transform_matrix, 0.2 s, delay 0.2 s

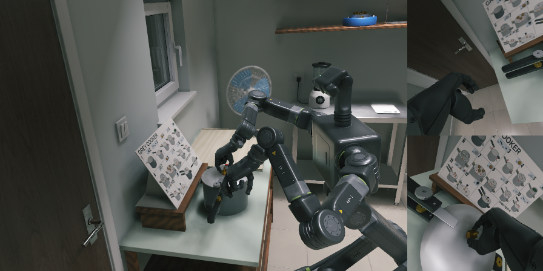R 489 -121 183, -1 1 -100, 98 -21 -1, 9, tips 16 31 124, 16 63 125, 7 45 63, -10 42 56, -22 42 51. L 460 261 304, 0 0 -100, -100 -3 0, 44, tips 15 -17 124, 24 -76 125, 6 -77 126, -10 -41 66, -21 -39 60. Base. Camera 546 1216 911, 2 -93 -38, -100 1 -7
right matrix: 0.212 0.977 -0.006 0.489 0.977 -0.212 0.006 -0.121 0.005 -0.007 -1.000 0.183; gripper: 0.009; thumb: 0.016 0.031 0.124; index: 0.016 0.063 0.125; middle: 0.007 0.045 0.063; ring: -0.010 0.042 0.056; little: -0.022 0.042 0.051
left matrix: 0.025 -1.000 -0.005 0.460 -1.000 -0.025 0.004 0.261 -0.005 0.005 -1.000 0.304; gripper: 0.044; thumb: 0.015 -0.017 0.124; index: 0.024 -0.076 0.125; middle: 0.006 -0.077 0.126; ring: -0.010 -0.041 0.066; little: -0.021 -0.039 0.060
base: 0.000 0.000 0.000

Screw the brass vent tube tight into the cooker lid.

right matrix: 0.933 0.358 -0.011 0.490 0.358 -0.934 -0.001 -0.122 -0.011 -0.003 -1.000 0.182; gripper: 0.000; thumb: 0.018 0.048 0.118; index: 0.017 0.049 0.120; middle: 0.007 0.044 0.063; ring: -0.010 0.043 0.056
left matrix: 0.025 -1.000 -0.005 0.460 -1.000 -0.025 0.005 0.261 -0.005 0.005 -1.000 0.304; thumb: 0.015 -0.018 0.124; middle: 0.006 -0.076 0.126; little: -0.022 -0.039 0.060
